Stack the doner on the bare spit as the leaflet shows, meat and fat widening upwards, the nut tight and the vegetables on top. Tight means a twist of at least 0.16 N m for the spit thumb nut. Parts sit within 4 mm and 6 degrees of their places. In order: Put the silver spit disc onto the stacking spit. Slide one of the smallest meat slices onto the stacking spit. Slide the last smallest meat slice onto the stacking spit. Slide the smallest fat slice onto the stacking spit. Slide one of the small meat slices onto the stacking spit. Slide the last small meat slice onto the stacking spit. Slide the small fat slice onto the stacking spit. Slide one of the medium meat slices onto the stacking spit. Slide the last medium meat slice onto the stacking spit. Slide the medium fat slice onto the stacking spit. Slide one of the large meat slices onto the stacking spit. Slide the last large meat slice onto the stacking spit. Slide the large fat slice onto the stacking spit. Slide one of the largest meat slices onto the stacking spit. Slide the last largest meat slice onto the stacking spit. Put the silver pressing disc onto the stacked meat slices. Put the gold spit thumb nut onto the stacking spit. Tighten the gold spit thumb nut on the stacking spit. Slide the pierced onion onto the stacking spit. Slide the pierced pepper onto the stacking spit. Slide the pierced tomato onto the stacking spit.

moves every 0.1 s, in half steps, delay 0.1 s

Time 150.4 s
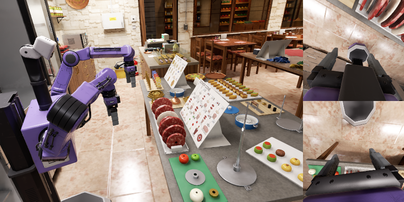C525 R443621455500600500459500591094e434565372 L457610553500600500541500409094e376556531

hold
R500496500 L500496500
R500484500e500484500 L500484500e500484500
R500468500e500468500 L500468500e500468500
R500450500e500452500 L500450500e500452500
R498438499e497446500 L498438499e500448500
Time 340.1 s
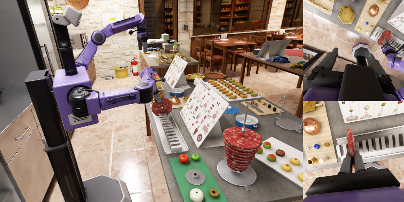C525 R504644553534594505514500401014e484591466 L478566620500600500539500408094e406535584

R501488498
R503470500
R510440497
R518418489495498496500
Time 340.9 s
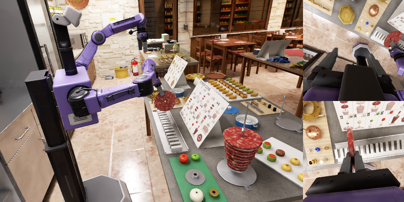C525 R511628545538592498518490402013e484581463 L478566620500600500539500408094e406535584

R560438381460482480500
R559440379460482480500
R559438379460484480500
R560438381461484479500
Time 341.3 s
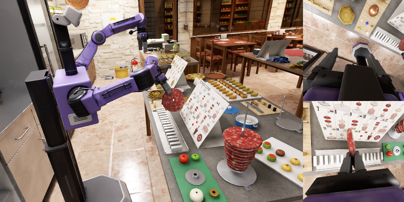C525 R521617525550585482526466410014e484569453 L478566620500600500538500408094e406535584

R560438381459482478500
R560438381458482479500e482456433
R561436383458482479500
R561436383458484479500
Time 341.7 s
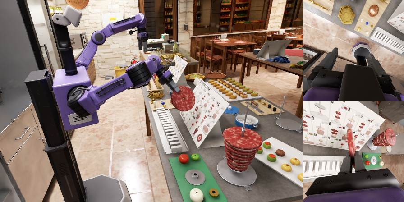C525 R532607504562572469529443423014e481559441 L478566620500600500539500408094e406535584

R561436383459484478500
R559436382459482478500
R558434384460482480500
R558434384460482480500
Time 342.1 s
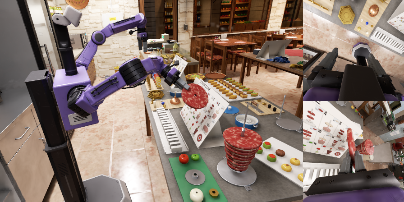C525 R543597485574555461527423442014e477553429 L478566620500600500539500408094e406535584

R560434385460484480500
R558436387459484478500
R558436387459484478500
R558440387461484479500
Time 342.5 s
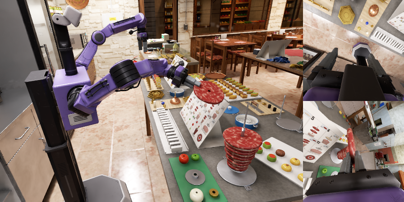C525 R553586465583537458522409464014e471551415 L478566620500600500539500408094e406535584

R560450385466484482500e467534416
R560462381469488485500e470548419
R561476379477490488500
R563488380480492490500
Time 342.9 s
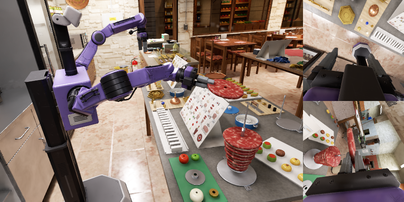C525 R564578445590520461515402485014e466556401 L478566620500600500539500408094e406535584

R561496383484494491500
R555504394486496492500
R540516422
R524530453495498496500
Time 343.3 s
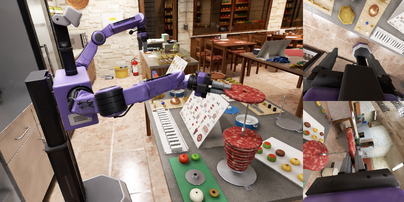C525 R574578426592512463511401494014e462566390 L478566620500600500539500408094e406535584

R509532482
R502524494
hold
R499502502500500497500
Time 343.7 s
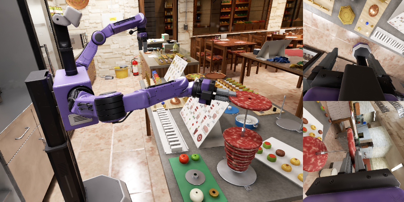C525 R576583421592511463511401496014e461570388 L478566620500600500539500408094e406535584

R499500502
R499498502
hold
hold
hold
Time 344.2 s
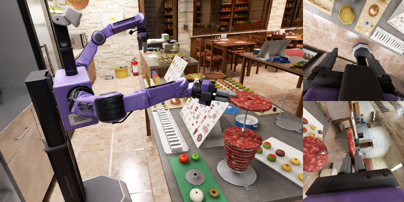C525 R576583422592511463510401496014e461570388 L478566620500600500539500408094e406535584

R497496500
hold
R497496500
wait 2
R498504503
R496516505
R496536505
R499554502
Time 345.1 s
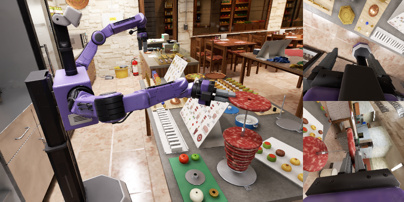C525 R576584422592511463510401496014e461570388 L478566620500600500539500408094e406535584

R501576498498500499500
R502592497
R504604498
R504606498
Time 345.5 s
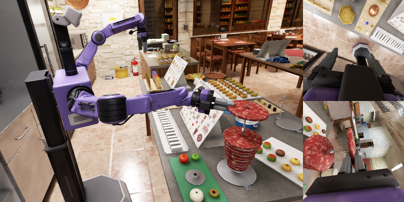C525 R576596422592510463510401496014e463572389 L478566620500600500539500408094e406535584

R501590498
R499568502
R500548500
R497538500
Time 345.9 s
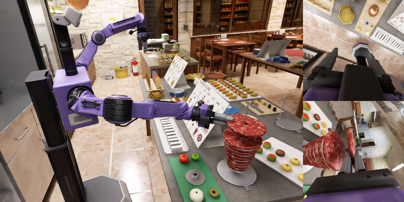C525 R577612422592510463510401496014e467574392 L478566620500600500539500408094e406535584

R500538497
R498532499500500500514
R500522500500500500505
hold
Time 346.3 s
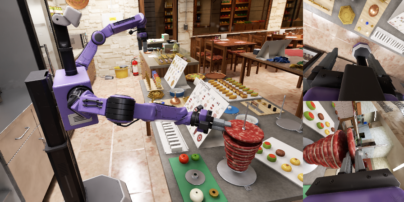C525 R576618422592510463510401496022e468575393 L478566620500600500539500408094e406535584

R500500500
hold
hold
R486498505
R473496510
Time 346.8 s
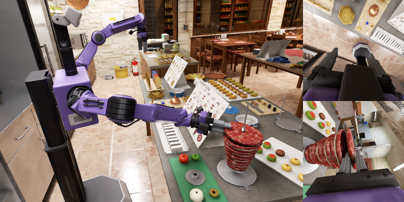C525 R576620422592510463510401496019e469575394 L478566620500600500539500408094e406535584

R455494517503502500500
R445496517506504499531
R451502509517508497500
R462512497527512497500
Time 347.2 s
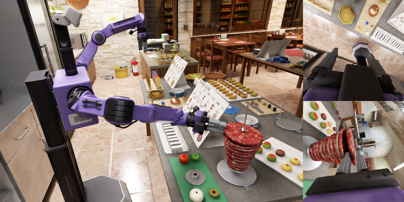C525 R569619424592511463509401494049e466575391 L478566620500600500538500408094e406535584

R473520485537514497500
R474526481541516498500
R473526480542518496500
R471526482542518496500
